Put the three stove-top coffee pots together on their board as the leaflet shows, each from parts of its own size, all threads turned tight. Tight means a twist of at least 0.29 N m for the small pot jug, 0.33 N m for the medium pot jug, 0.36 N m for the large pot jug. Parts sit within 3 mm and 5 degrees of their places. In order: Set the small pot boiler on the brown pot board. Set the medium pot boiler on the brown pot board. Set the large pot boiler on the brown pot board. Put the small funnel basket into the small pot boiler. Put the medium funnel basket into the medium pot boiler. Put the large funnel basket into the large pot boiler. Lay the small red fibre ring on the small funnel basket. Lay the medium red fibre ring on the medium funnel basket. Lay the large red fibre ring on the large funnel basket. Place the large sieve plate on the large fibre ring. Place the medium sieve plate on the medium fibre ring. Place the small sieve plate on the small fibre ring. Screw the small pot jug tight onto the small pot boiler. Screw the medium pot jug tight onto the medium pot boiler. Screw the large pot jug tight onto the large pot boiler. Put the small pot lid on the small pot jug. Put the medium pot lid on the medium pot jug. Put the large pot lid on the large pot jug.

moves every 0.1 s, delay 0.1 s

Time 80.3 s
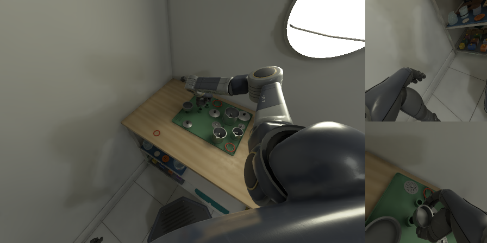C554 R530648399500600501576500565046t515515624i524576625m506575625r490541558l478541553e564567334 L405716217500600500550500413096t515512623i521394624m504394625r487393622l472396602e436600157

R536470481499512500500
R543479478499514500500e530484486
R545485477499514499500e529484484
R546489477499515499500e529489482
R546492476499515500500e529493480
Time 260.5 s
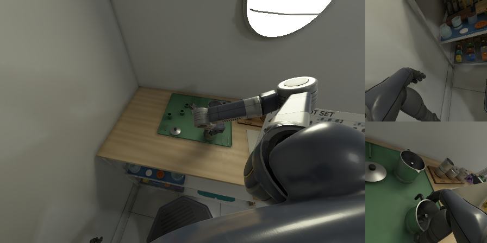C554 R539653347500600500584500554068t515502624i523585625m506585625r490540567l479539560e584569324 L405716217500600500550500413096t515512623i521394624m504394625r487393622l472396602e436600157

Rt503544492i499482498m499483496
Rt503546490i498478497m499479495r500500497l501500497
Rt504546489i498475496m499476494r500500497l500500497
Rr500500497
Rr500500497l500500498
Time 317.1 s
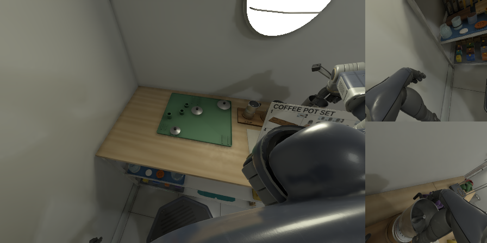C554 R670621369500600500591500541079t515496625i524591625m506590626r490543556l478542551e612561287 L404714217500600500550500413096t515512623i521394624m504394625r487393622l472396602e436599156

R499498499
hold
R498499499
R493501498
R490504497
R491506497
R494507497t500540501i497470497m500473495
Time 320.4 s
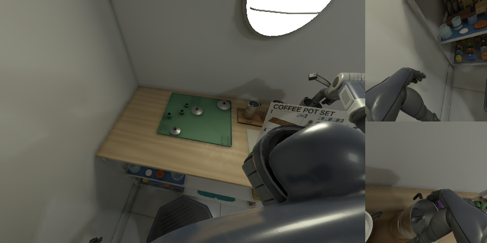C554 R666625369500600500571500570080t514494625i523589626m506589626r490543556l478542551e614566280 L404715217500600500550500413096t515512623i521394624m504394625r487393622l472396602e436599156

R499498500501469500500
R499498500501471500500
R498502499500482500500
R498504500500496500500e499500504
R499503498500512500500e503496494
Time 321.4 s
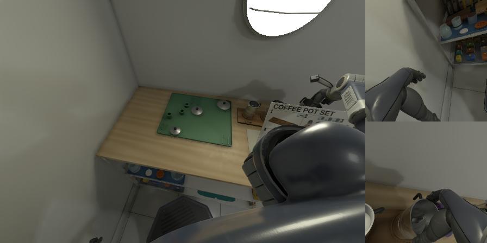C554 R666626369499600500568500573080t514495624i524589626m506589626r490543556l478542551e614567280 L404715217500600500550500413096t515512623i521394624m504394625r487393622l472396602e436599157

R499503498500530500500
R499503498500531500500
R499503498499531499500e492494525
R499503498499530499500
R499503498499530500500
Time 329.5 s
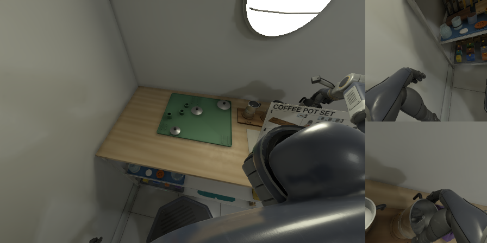C554 R666626369500600500558500582080t516494625i523589626m506589626r490543556l478542551e614568279 L404715217500600500550500413096t515512623i521394624m504394625r487393622l472396602e436600156

R498502500501482500500
R498504500
hold
Rt500542501
R500504499
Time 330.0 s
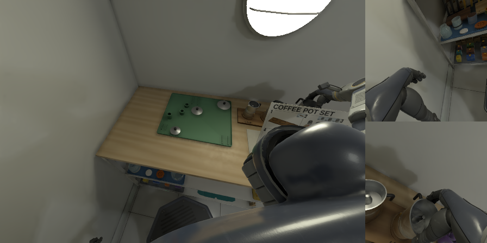C554 R666626369500600500534500594080t516494625i524589626m506589626r490543556l478542551e613572283 L404715217500600500550500413096t515512623i521394624m504394625r487393622l472396602e436600157

hold
R500503498500502499500
R500503498500513499500e504495489
R500503498500524500500
R500503498500529500500
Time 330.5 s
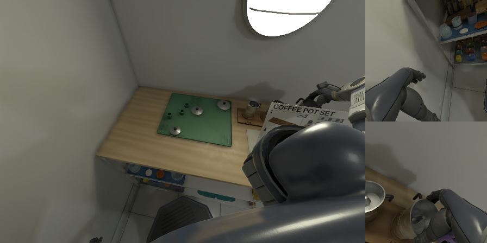C554 R666626369500600500541500591080t514494624i524589626m506589626r490543556l478542551e613570281 L404715217500600500550500413096t515512623i521394624m504394625r487393622l472396602e436600157

R500503498500530500500
R499503498500530500500e500485505
R499503498500530499500
R499503498500530499500
R499503498500531500500
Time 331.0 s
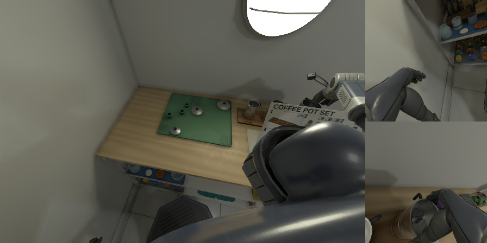C554 R666626369500600500583500556080t513494624i524589626m506589626r490543556l478542551e614563282 L404715217500600500550500413096t515512623i521394624m504394625r487393622l472396602e436600157

R499503498500531500500e492494524
R499503498499530499500
R499503498499530499500
R498502498500528499500
R498499498500518499500
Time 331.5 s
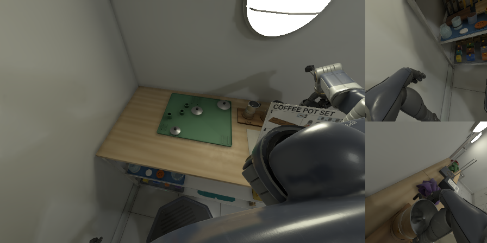C554 R666627368500600500600500509080t513494624i524589626m506589626r490543556l478542551e609561296 L404715217500600500550500413096t515512623i521394624m504394625r487393622l472396602e436600157

R499496499499505499500
R500495499499489500500t504542501
R500496500500476499500
R500496498501471499500e515494469
R499496498501471500500
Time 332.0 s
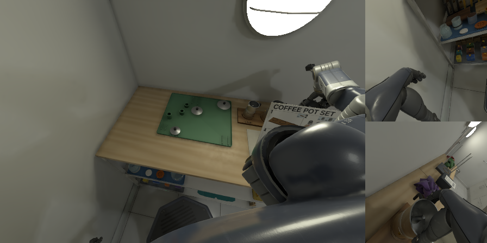C554 R666626368500600500600500506080t515494625i524589626m506589626r490543556l478542551e609561294 L404715217500600500550500413096t515512623i521394624m504394625r487393622l472396602e436599156

R500497499500471500500
R499498500500471500500
R499498500501471500500
R500497500501470500500
R499497499500470500500e501511490
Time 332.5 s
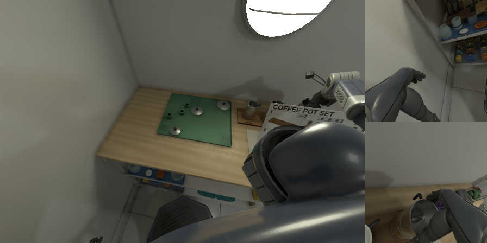C554 R666627368500600500581500558080t515494625i524589626m506589626r490543556l478542551e613564281 L404715217500600500550500413096t515512623i521394624m504394625r487393622l472396602e436600157

R499497499500471500500
R499498499501471500500
R499499500501472500500
R498502500500482499500
R498504500500496499500t501542501
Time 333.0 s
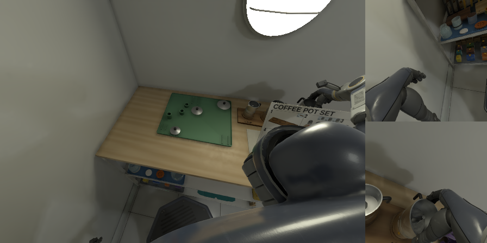C554 R666626369499600500539500592080t515494625i524589626m506589626r490543556l478542551e613571281 L404715217500600500550500413096t515512623i521394624m504394625r487393622l472396602e436599156

R499503498500512500500
R500503498500524500500e504491490
R500504498500529500500
R500503498500530500500
R500503498500530500500
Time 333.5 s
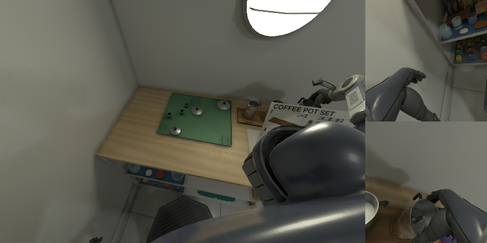C554 R666626369500600500560500580080t514494624i524589626m506589626r490543556l478542551e614567280 L404715217500600500550500413096t515512623i521394624m504394625r487393622l472396602e436599157

R499503498500530499500e499487512
R499503498499530499500
R499503498500530499500
R499503498500531499500e492493524
R499503498499531500500
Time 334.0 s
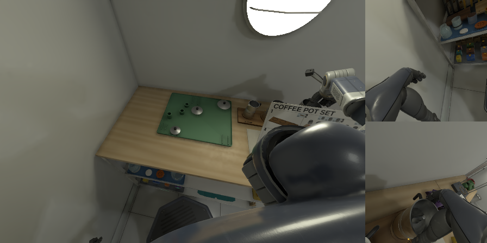C554 R666626369500600501593500536080t514494624i524589626m506589626r490543556l478542551e612561286 L404714217500600500550500413096t515512623i521394624m504394625r487393622l472396602e436599156

R499503498499530500500
R499503498499528499500
R498499499500518499500
R498495499500505499500
R500495499500489499500
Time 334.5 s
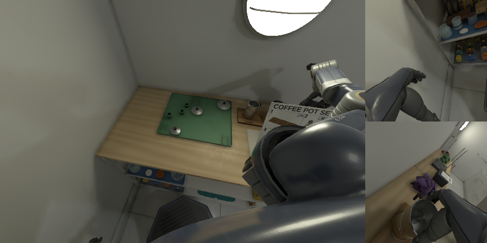C554 R666626368500600500599501490080t514494624i524589626m506589626r490543556l478542551e606561300 L404715217500600500550500413096t515512623i521394624m504394625r487393622l472396602e436599156

R501496499500476499500e514494475
R500497498500471499500e514495470
R499497498500471500500
R500496499500471500500
R500497500501470500500
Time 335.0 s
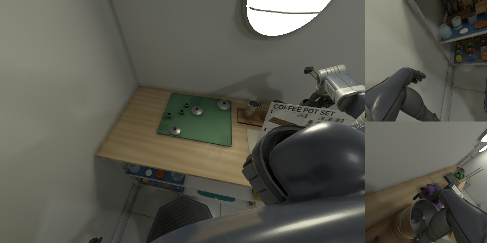C554 R666626368500600499596500528080t514494624i524589626m506589626r490543556l478542551e611560288 L404715217500600500550500413096t515512623i521394624m504394625r487393622l472396602e436599156

R499498500501470500500e506507482
R499498499500471500500
R499497499500471500500
R499497499501471500500
R499498500501470500500
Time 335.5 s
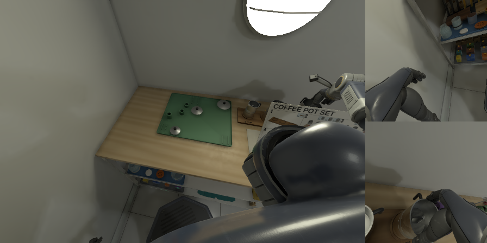C554 R666626369500600499566501575080t514494624i524589626m506589626r490543556l478542551e614565279 L404714217500600500550500413096t515512623i521394624m504394625r487393622l472396602e436599156

R499499500500472500500
R498502500500483499500
R498504499500494499500
R499503498
hold
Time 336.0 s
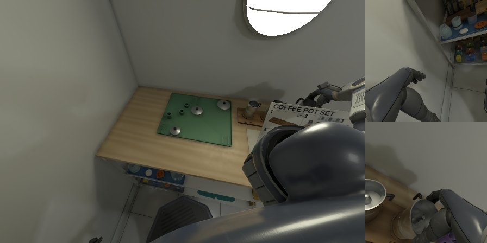C554 R666626369500600500534500594080t515494624i524589626m506589626r490543556l478542551e613571282 L404715217500600500550500413096t515512623i521394624m504394625r487393622l472396602e436599156

hold
R500504498500512500500e503495491
R500504498500525500500
R499503498500530500500
R499503498500530500500
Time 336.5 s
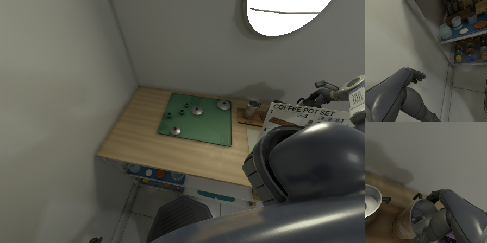C554 R666626369500600500545500589080t514494624i524589626m506589626r490543556l478542551e614568280 L404715217500600500550500413096t515512623i521394624m504394625r487393622l472396602e436599157

R499504498500530499500
R499503498500530499500e499486513
R499503498500530500500
R499504498500531500500
R499504498499531499500
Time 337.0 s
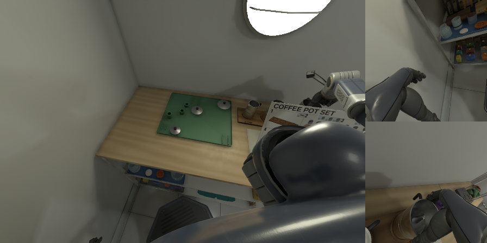C554 R666626369499600501588500547080t514494624i524589626m506589626r490543556l478542551e613561284 L404714217500600500550500413096t515512623i521394624m504394625r487393622l472396602e436599156

R499503498499530499500e489497528
R499503498499530499500
R498503498499528499500
R498499499499518499500
R499496499500505499500
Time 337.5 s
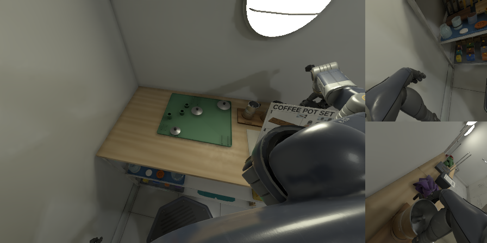C554 R666627368500600500600500493080t514494624i524589626m506589626r490543556l478542551e607561299 L404715217500600500550500413096t515512623i521394624m504394625r487393622l472396602e436600157

R499496499500489499500
R500496499500476499500
R500496498500471500500t503542501i497472497e514495470
R500496499500471500500e511496472
R500497499501471500500e510500475
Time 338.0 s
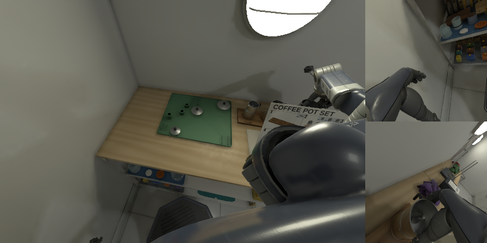C554 R666627368500600500599500517080t515494624i523589626m506589626r490543556l478542551e610560291 L404715217500600500550500413096t515512623i521394624m504394625r487393622l472396602e436600156

R499497500501470500500
R500496500501470500500
R499497499500471500500
R499498499500471500500
R499498500501471500500
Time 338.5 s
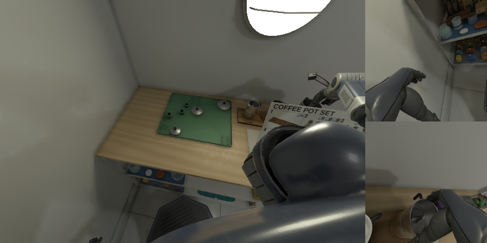C554 R666626369500600500574500567080t516494625i523589626m505589626r490543556l478542551e614563280 L404714217500600500550500413096t515512623i521394624m504394625r487393622l472396602e436599156

R499498500501470499500
R499499499500472499500
R498502499500483500500
R498504499500496500500t500542501m501476496
R500504498500511499500e503495495
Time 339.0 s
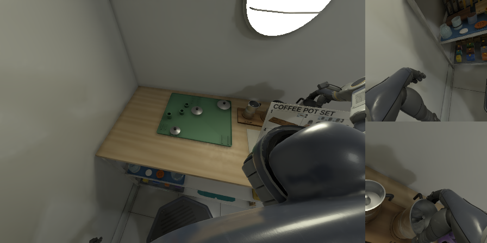C554 R666626369500600500535500594080t516494625i523589626m505589626r490543556l478542551e612571282 L404714217500600500550500413096t515512623i521394624m504394625r487393622l472396602e436599156

R500504498500524500500
R500504498500529500500
R500504498500530500500
R499504498500530500500
R499504498500530500500e498486511
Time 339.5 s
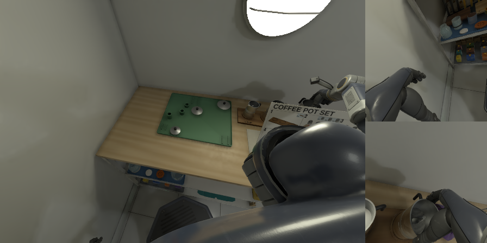C554 R666627369500600500568500573080t513494624i523589626m506589627r490543556l478542551e614565280 L404715217500600500550500413096t515512623i521394624m504394625r487393622l472396602e436600157

R499504498499531499500e495487517
R499503498499531499500e494491523
R499504498500530500500
R499503498500530500500
R499503498499531499500
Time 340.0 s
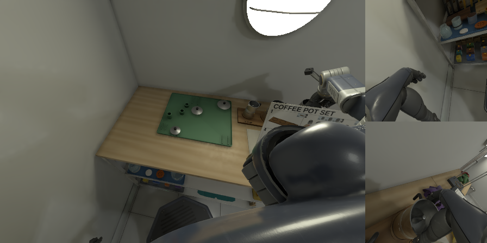C554 R666627369500600501597500525080t513494624i523589626m506589627r490543556l478542551e611559290 L404714217500600500550500413096t515512623i521394624m504394625r487393622l472396602e436599156

R498503498499528499500t504542501m500475495
R498499498499518499500
R499496499500505499500
R499496500500489499500e508493487
R500496499500476500500e513493474
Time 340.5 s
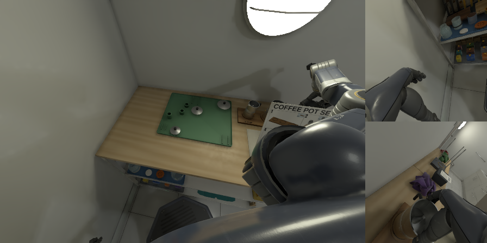C554 R666626368500600500599500488080t514494625i523589626m506589627r490543556l478542551e606561300 L404714217500600500550500413096t515512623i521394624m504394625r487393622l472396602e436599156

R500496498500471500500e514496471
R500496499501471499500e512499472
R499497499501471499500e510501473
R499497499500471500500
R500497500500470500500
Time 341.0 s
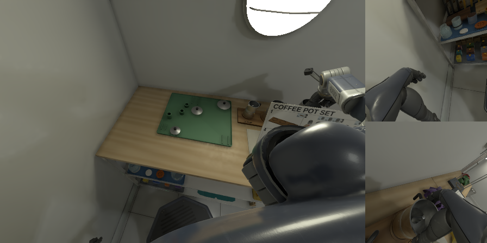C554 R666626368501600500592500539080t515494625i523589626m506589627r490543556l478542551e612560286 L404715217500600500550500413096t515512623i521394624m504394625r487393622l472396602e436599156

R499498500501470500500
R499498499501471500500
R499497499500471500500
R499498499500470500500
R498499500500472500500
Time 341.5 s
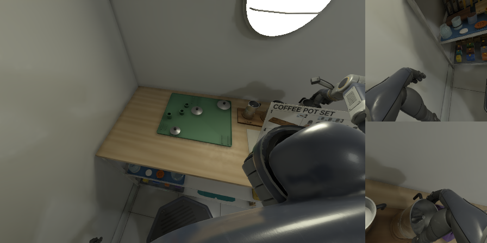C554 R666626369500600500562500578080t515494625i523589626m506589627r490543556l478542551e614567279 L404715217500600500550500413096t515512623i521394624m504394625r487393622l472396602e436600156

R499502500500483500500
R499504500
R499504498500499499500e501498500
Re501500498
hold
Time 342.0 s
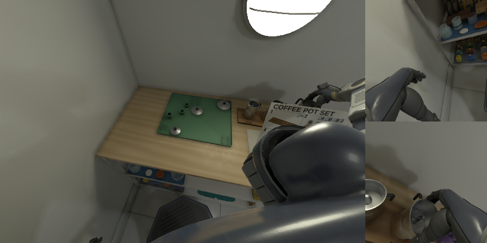C554 R666627369500600500534500594080t516494625i523589626m506589627r490543556l478542551e613570283 L404715217500600500550500413096t515512623i521394624m504394625r487393622l472396602e436600157

Rt500542501
R500504499500502500500
R500504498500512500500
R500503498500524500500
R500503498500529500500e503485492
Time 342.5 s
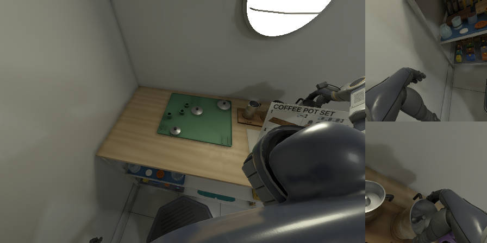C554 R666627369500600500541500591080t514494624i523589626m506589627r490543556l478542551e613570281 L404715217500600500550500413096t515512623i521394624m504394625r487393622l472396602e436599157

R500503498500530499500
R499503498500530499500
R499503498500530500500
R499504498500531500500
R499503498500531499500e494491520
